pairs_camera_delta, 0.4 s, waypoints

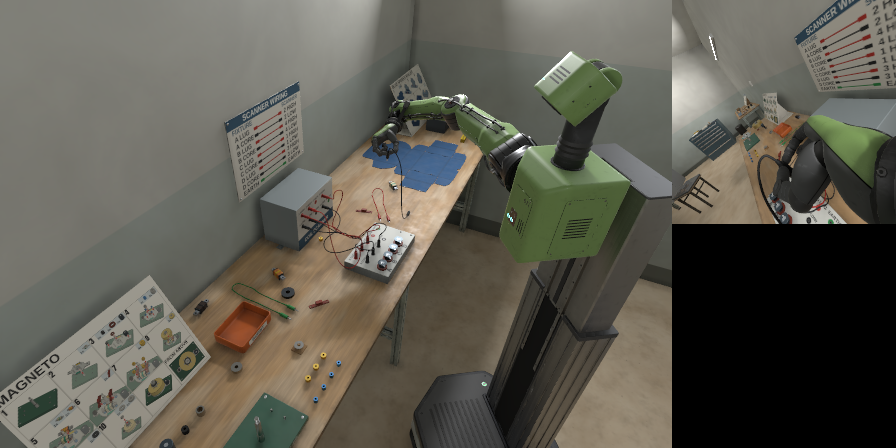R 184 -240 1507, 22 88 -42, -98 17 -14, 1, tips 18 35 107, 19 56 108, 7 45 62, -10 43 56. Base. Camera 1059, -1 -79 -61

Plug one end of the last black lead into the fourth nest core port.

position x=+0 y=+0 z=+0 rotation rx=+0.1 ry=+0.1 rz=+0.1 grip=-1 thumb thumb_x=+1 thumb_y=+9 thumb_z=-4 index index_x=+1 index_y=-9 index_z=-6 middle middle_x=+0 middle_y=+0 middle_z=+0 ring ring_x=+0 ring_y=+0 ring_z=+0 | base forward=+0 left=+0 turn_left=+0.0
